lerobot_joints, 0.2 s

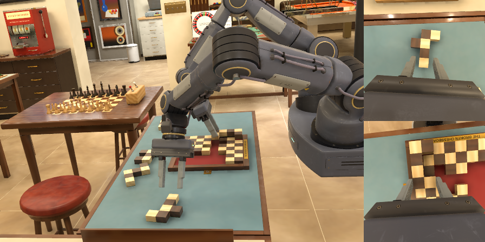R joints -14 55 -10 89 -8 62 16, 432 -127 53, -39 0 -92, 0 100 0, 54. L joints 21 60 37 92 91 -80 139, 529 268 58, 7 49 -87, 99 -15 0, 41. Torso joints 541. Base. Camera 325 1136 550, 17 -93 -33, -99 -14 -10
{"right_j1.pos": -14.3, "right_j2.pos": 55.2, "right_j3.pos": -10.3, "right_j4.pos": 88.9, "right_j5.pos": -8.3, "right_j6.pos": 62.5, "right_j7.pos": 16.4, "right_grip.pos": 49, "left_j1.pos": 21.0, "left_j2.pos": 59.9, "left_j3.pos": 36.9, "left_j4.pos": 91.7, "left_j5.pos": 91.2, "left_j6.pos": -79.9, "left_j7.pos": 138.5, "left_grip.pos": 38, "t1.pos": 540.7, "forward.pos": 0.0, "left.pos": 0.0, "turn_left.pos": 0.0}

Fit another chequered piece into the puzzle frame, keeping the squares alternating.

{"right_j1.pos": -14.2, "right_j2.pos": 55.4, "right_j3.pos": -10.3, "right_j4.pos": 89.1, "right_j5.pos": -8.3, "right_j6.pos": 62.1, "right_j7.pos": 16.3, "right_grip.pos": 41, "left_j1.pos": 21.0, "left_j2.pos": 59.9, "left_j3.pos": 36.9, "left_j4.pos": 91.7, "left_j5.pos": 91.2, "left_j6.pos": -79.8, "left_j7.pos": 138.5, "left_grip.pos": 38, "t1.pos": 540.7, "forward.pos": 0.1, "left.pos": 0.0, "turn_left.pos": 0.0}
